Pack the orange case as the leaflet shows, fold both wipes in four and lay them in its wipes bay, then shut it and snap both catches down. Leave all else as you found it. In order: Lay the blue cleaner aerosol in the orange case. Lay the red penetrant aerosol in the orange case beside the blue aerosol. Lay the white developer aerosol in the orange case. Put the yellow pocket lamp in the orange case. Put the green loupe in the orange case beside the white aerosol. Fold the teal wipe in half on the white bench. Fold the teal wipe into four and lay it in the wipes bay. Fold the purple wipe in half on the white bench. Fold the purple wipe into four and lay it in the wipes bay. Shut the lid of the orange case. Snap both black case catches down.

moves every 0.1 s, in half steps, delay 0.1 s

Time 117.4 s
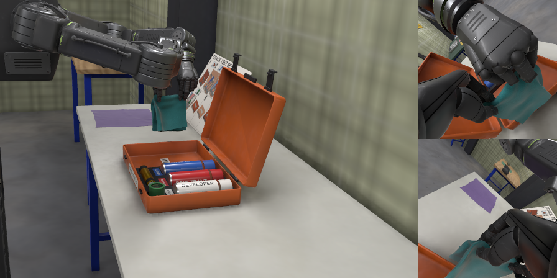C519 R462601644499600502476498597000t513523604i520536603m505536604r492536547l482535542e467556547 L482601649500600498476502597000t513472605i521461605m505461605r492464547l482465542e414563709

hold
hold
hold
hold
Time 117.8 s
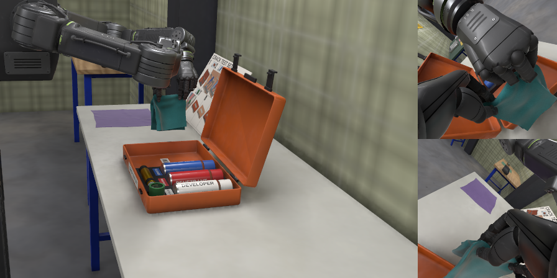C519 R462601645500600502475498597000t513523604i520536603m505536604r492536547l482535542e467556547 L482601650500600498476502597000t513472605i521461605m505461605r492464547l482465542e414563709

hold
hold
hold
hold
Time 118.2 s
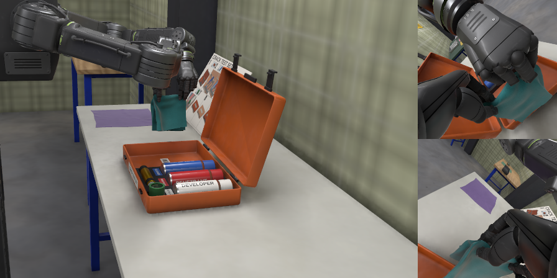C519 R462601645499600502475498597000t513523604i520536603m505536604r492536547l482535542e467556547 L482601650500600498476502597000t513472605i521461605m505461605r492464547l482465542e414563709

hold
hold
R479500481500498500500 L477500482500496500500
R458500461500494500500 L457500467500494500500
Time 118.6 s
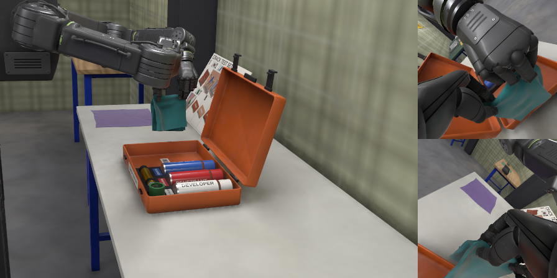C519 R462601644499600502475498597000t513523604i520536603m505536604r492536547l482535542e467556547 L482601649500600498476502597000t513472605i521461605m505461605r492464547l482465542e414563709

R439500445500492500500 L437500452500492500500
R432500438500490500500 L428500446500490500500
R435500443500492500500 L434500448500490500500
R447502452498492501500 L446500457500492500500
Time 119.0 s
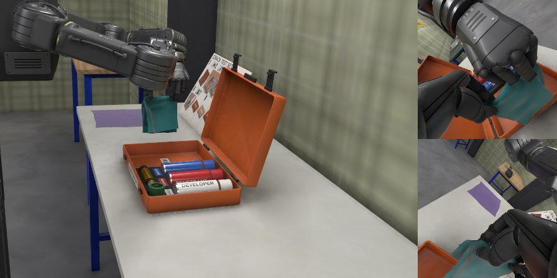C519 R454601637500600502472498596000t513523604i520536603m505536604r492536547l482535542e466557540 L474601643501600498472502596000t513472605i521461605m505461605r492464547l482465542e411565711

R465500471 L466500472
L481500487
hold
hold
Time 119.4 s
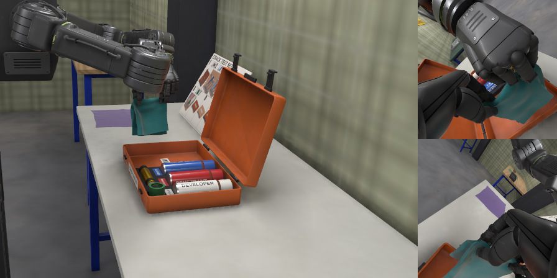C519 R447601631499600502469498595000t513523604i520536603m505536604r492536547l482535542e464557535 L467602637501600499468502595000t513472605i521461605m505461605r492464547l482465542e409566712

R497500500500500500500
hold
hold
hold
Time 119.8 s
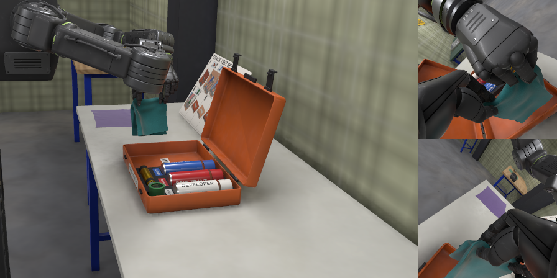C519 R447602631499600502468498595000t513523604i520536603m505536604r492536547l482535542e464557535 L467602637501600498469502595000t513472605i521461605m505461605r492464547l482465542e409566712

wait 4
R498522494 L498524497
R499546491 L497548492
R497566492 L497566492
R497572495e491528501 L497570495
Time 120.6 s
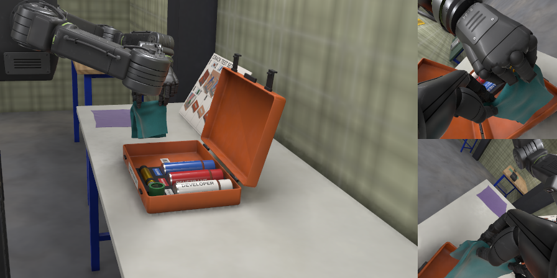C519 R447605630499600502469498595000t513524604i520536603m505536604r492536547l482535542e464559534 L467605637501600498469502595000t513472605i521461605m505461605r492464547l482465542e409567712

R496572498 L498570497
R498570497503500500500 L498570497503500500500e498524487
R501566487508500501500 L502566489508500501500e511518478
R506562477514500502500 L506562477514500502500
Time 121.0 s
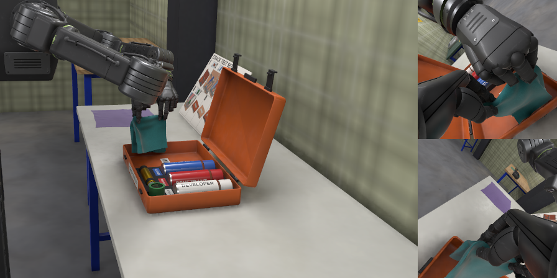C519 R447617630499600502468498595000t513524604i520536603m505536604r492536547l482535542e462564534 L467617636500600499469501595000t513472605i521461605m505461605r492464547l482465542e407573710

R509558464518500505500 L509556464518500505500
R512554455522500507500 L512552455522500507500
R515550448523500508500 L513548449522500507500
R515548445522500507500 L515546445523498506500
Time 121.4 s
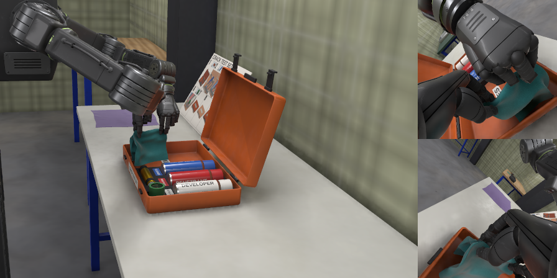C519 R449627625496599511468488594000t513524604i520536603m505536604r492536547l482535542e457568527 L468627632497600508469492595000t513472605i521461605m505461605r492464547l482465542e412575703

R517546444522500507500 L514544444523498506500
R515546445522500507500 L515544445523500506500
R517548444523502506500 L515544445522500507500
R517548444523502506500 L515546445522500507500
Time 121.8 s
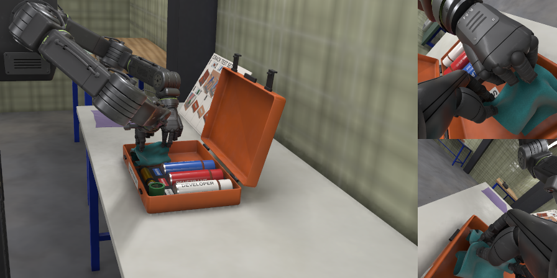C519 R452635616491597524469474592000t513524604i520536603m505536604r492536547l482535542e450572518 L471635623493598521469478592000t513472605i521461605m505461605r492464547l482465542e420577690

R515544448521502505500 L515542448521500505500
R512538455519500503500 L512536455519500503500
R507526471514500502500 L507524471
hold
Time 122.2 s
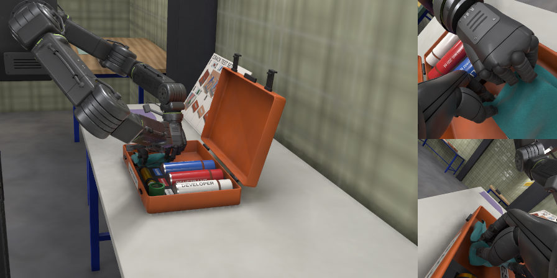C519 R455643608488592536471462588000t513524604i520536603m505536604r492536547l482535542e442578513 L474643614488594533470465589000t513472605i521461605m505461605r492464547l482465542e425577675

L498502497
R498500501
hold
hold
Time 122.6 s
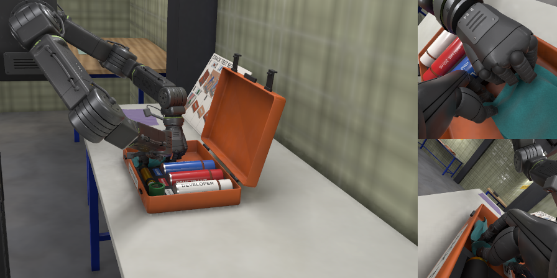C519 R455644606487591539471459586000t513524604i520536603m505536604r492536547l482535542e440579512 L474644612488593535470463588000t513472605i521461605m505461605r492464547l482465542e426578671

Rt502519494i497496498m499495496l500500501 Lt502478491i496508496m499508495l500500501
R498498501t501505499i502509503m501511501r500500501l501498502 L498498501t500495498i500493501m500491500r500501501l501502502
R498496501t500488501i502527504m501529502r500498505l501497504 L498496501t499514500i500474502m501473501r500501504l501501504
R498494501t500481501i501533502m500532502l501498506 L498494501t499522500i499468501m501470500r500502508l501502506
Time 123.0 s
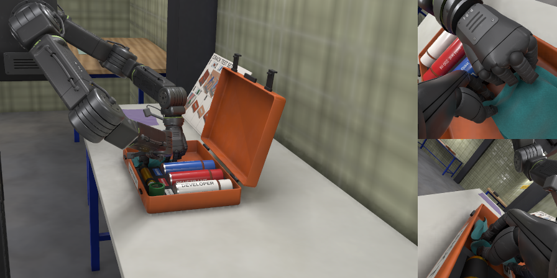C519 R455644606487591539471459587001t513526603i520540605m506541604r492536548l482534544e440579512 L475644612489593535470463588001t514471604i522458605m505457605r492465548l482466544e426578671

R497490500t499478501i501527500m499524500 L499490498t499525501i498474500m500475500
R499484496t500487500i498516498m499514499 L500488493t500514500i498486499m500476500
R504468485t500490499r500500502 L503470483i499495499m500476499
R507450475498500501500t500491499l500500501e506462477 L504452478m500477499l500500501
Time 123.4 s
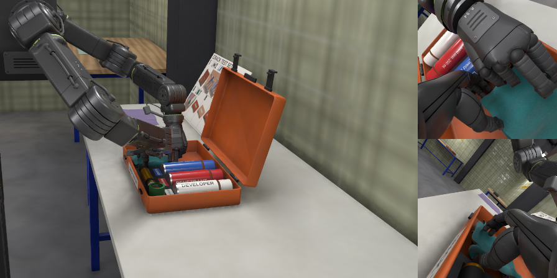C519 R455642606487591539471459587048t513510605i520571606m505571605r492534552l482533549e440579512 L475642613489593535470464588048t513494605i520428606m505438604r492466555l483467549e426577672

R507434471495504503500t500491499l500500501e505450469 L507430483497498502500m500478499
R505428472490510507500t500493499r500500502e505442465 L512420499492492503500
R500440476481516511500t500499500e507444471 L514426534483482507500m500499500e500474549
R498456480473522517500t500497500 L515440567476474507500m500508501e489484571
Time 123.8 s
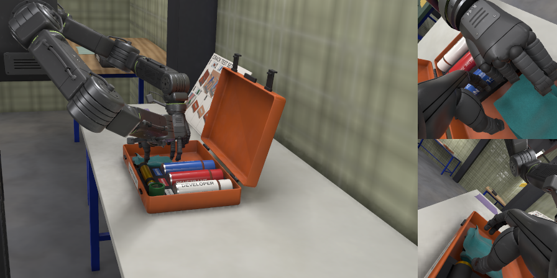C519 R456632601487592536475462589052t512508604i520573605m505573605r492534554l482533550e440571507 L477631611487594532468466588061t513495605i520427605m505415603r492466555l482467550e428573673

R496472481468524520500 L516456586472468510500m500511502
R498480480463524521500t500493500 L515466592472464510500
R499486478463524521500t500491500 L514472593475460510500t500499500m500505501
R501488480461524520500t499489500 L512478594480458509500m500502500
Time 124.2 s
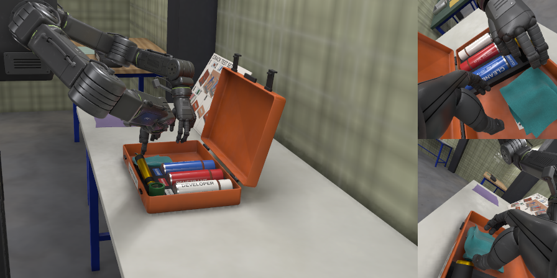C519 R456627598480596521491477597048t514512604i520573605m505573605r492534555l482533550e442563504 L479624624478597514453477585055t513495605i520427605m505426605r492466555l482467550e425572686

R503490483462524519500t498487500 L508480595482456510500
R503488490463526516500t499499500 L505482594486456508500
R508488497462526515500t500503500 L499486593490454507500
R508490501462528512500t500505500 L495490591493454505500
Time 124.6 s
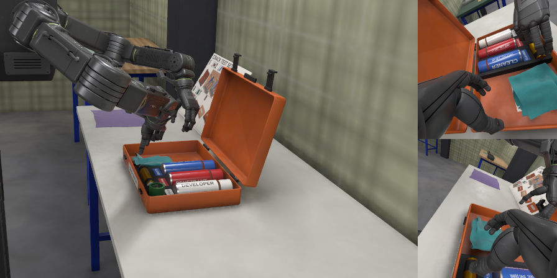C519 R456625594470595501508502600057t513503604i520573605m505573605r492534555l482533550e445559505 L481620641472596496431483571054t513494604i520427605m505427605r492466555l482467550e416573701

R515492507461530508500 L493492588497452502500
R515492511463532504500 L491496585500452500500e451490556
R521492519464534498500 L485498579503454498500
R524494527468536493500 L481502574507454495500
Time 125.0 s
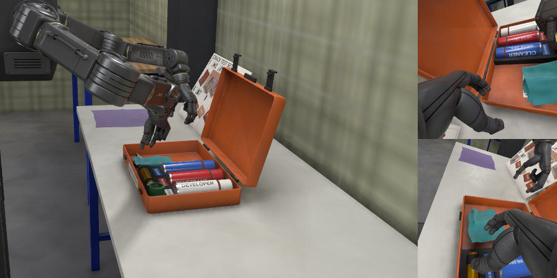C519 R459624595466593487523521595054t513506604i519573605m505573605r492534555l482533550e449558509 L480620654473596488416483552054t513494604i520427605m505427605r492466555l482467550e409572708

R528496537474538487500 L478506567510456493500
R531496544477538482500 L476508560512456489500
R536496551482538478500 L472512554515458487500
R537498557487538475500 L470514548517458486500
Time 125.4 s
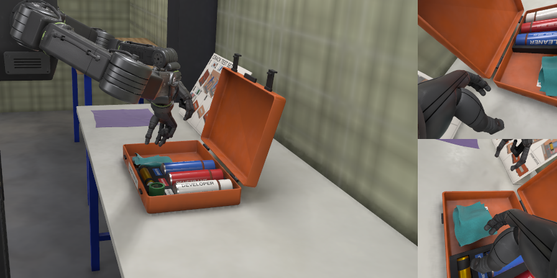C519 R464624601469593480545533583054t513506604i519573605m505573605r492534555l482533550e455558517 L477621665481597487405485527054t513494604i520427605m505427605r492466555l482467550e400571716

R538500561494538470500e531514566 L469516539517460483500
R538502564500538468500e528516564 L471518532519462482500
R539502566505538469500 L473518524516468481500
R537504567510536469500 L477518516515470482500
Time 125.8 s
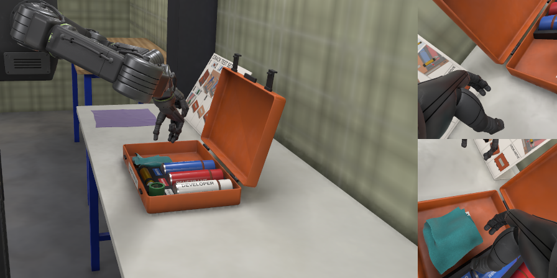C519 R471624611480596482567527569054t513506604i519573605m505573605r492534555l482533550e460561527 L472624672493600494400493503054t513494604i520427605m505427605r492466555l482467550e392573720

R536506565514536471500 L482516510511476485500
R534506562517534471500 L486514505508480490500
R531508554517532476500 L490508502504486495500
R526508548517528479500
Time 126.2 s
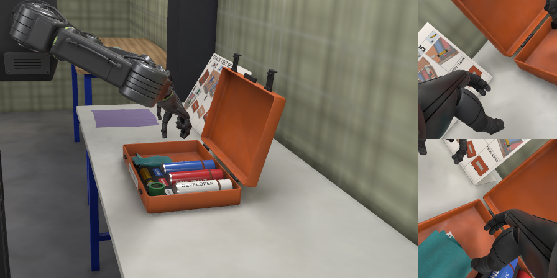C519 R478625623493599492583511555054t513506604i519573605m505573605r492534555l482533550e462566537 L470627674501600500401501489054t513494604i520427605m505427605r492466555l482467550e388576720

R519510538514524485500 L497500500
R512508528511520488500
R504506517
R502504506
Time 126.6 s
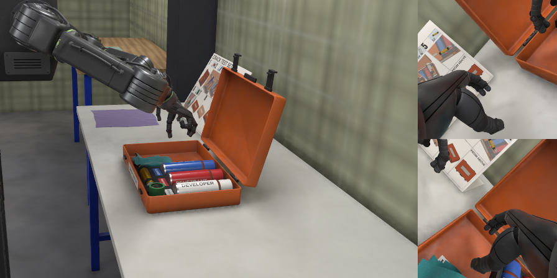C519 R482627629501600500590499543054t513506604i519573605m505573605r492534555l482533550e462571543 L469627674501600500401501487054t513494604i520427605m505427605r492466555l482467550e387577720

R498502501502502499500
R499500498
hold
hold
hold
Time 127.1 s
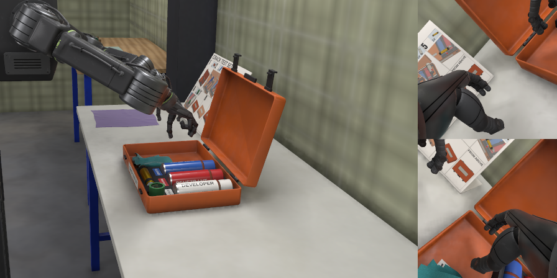C519 R482627630502600501591498542054t513506604i519573605m505573605r492534555l482533550e461572544 L469627674501600500401501487054t513494604i520427605m505427605r492466555l482467550e387577720

hold
B499504500
B498512500
B496521500
B494529500
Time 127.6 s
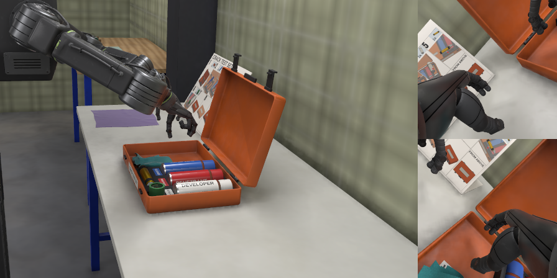C519 R481627632502600501591498542054t513506604i519573605m505573605r492534555l482533550e460572546 L468627676501600501401501487054t513494604i520427605m505427605r492466555l482467550e386577722

B492537500
B490544500
B489550499
B489555499
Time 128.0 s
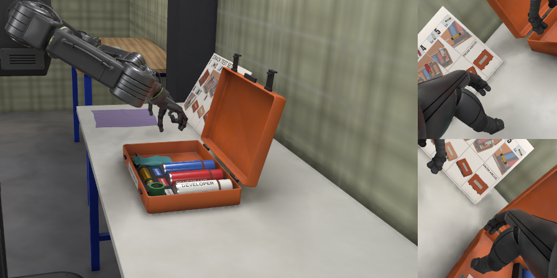C519 R472627648502600501591498542054t513506604i519573605m505573605r492534555l482533550e453572560 L459627692501600500401501487054t513494604i520427605m505427605r492466555l482467550e378577735

B488559500
B487563500
B486565500
B486566500
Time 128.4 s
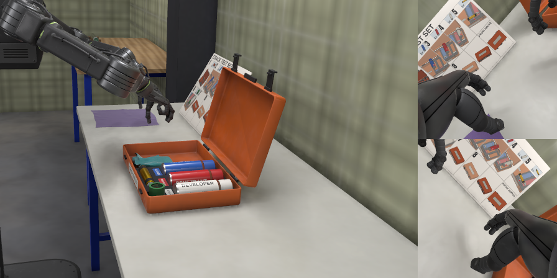C519 R457627674502600501591498541054t513506604i519573605m505573605r492534555l482533550e436572588 L445627718501600500401501487054t513494604i520427605m505427605r492466555l482467550e362577764

B486566500
B486565499
B487563499
B488559500
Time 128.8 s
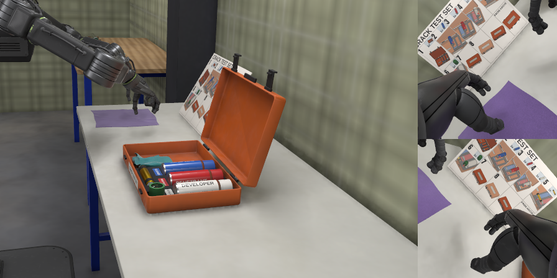C519 R444627696502600501591498541054t513506604i519573605m505573605r492534555l482533550e425572607 L432627740501600500401501487054t513494604i520427605m505427605r492466555l482467550e352577783

B489554500
B489549500
L498498494502500499500 B491542500
B493535500
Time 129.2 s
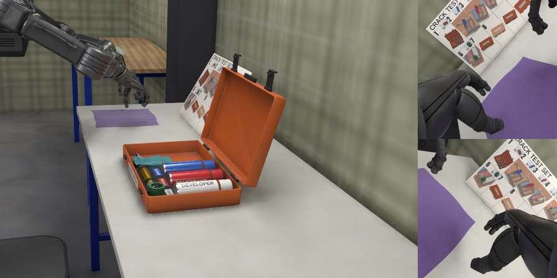C519 R433627716502600500591498541054t513506604i519573605m505573605r492534555l482533550e413572628 L420627761501600500401501487054t513494604i520427605m505427605r492466555l482467550e340577804

B494528500
L502500496 B496520500
B498510500
hold
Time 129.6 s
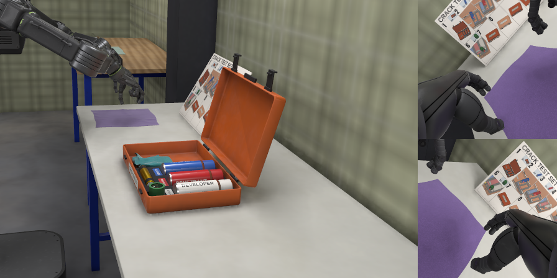C519 R427627726502600500591498541054t513506604i519573605m505573605r492534555l482533550e407572639 L415627770502600500401502487054t513494604i520427605m505427605r492466555l482467550e333577815

hold
hold
hold
hold
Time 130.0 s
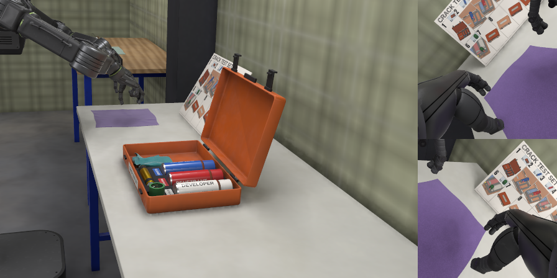C519 R428627725502600501591498541054t513506604i519573605m505573605r492534555l482533550e406572640 L415627770502600501401502487054t513494604i520427605m505427605r492466555l482467550e333577816

hold
hold
hold
R497522500 L497522500
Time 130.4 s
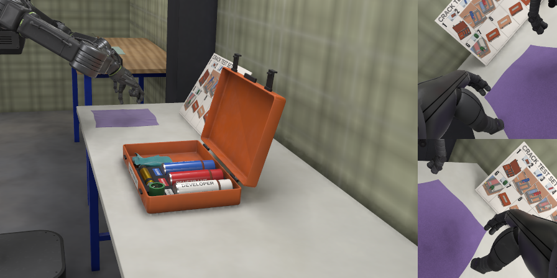C519 R428627726502600501591498541054t513506604i519573605m505573605r492534555l482533550e407572640 L415627770502600500401502487054t513494604i520427605m505427605r492466555l482467550e333577816

R495548503 L492548503
R492572506500498500500 L491572504500498500500
R492582506 L489580505
R493578505 L491576504
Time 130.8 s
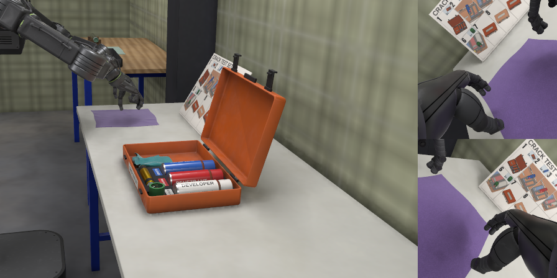C519 R427635726501600500591499542054t513506604i519573605m505573605r492534555l482533550e405575641 L414635771502600500401502487054t513494604i520427605m505427605r492466555l482467550e332579815

R495568503e487526516 L492568503
R496554501 L494556502
R497544500 L497544500
R499528498 L497528500
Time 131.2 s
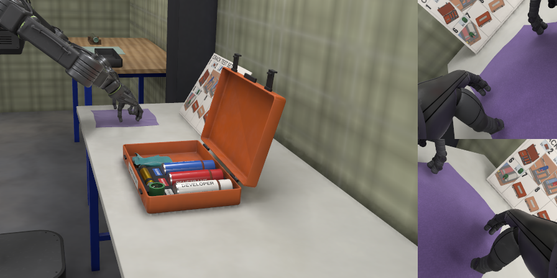C519 R426647727502600501591498542054t513506604i519573605m505573605r492534555l482533550e402581644 L413648771502600500401502486054t513494604i520427605m505427605r492466555l482467550e330585812

L499512498
hold
hold
hold
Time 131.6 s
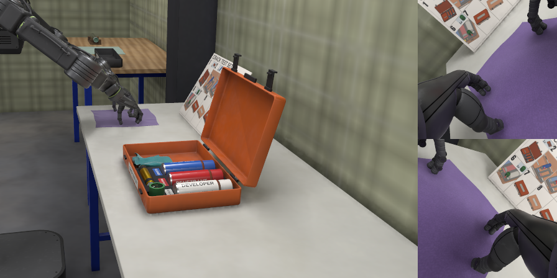C519 R426648727501600501591499542054t512506604i519573605m505573605r492534555l482533550e402581644 L413648771502600500401502486054t512494604i520427605m505427605r492466555l482467550e330585811

Rt500506501i500495500m500495500 Lt501495500i500505500m500505500
hold
Rm500495500 Li500505500m500505500
Rt500505500i500495500m500495500 Lt501494500i500505500m500505500
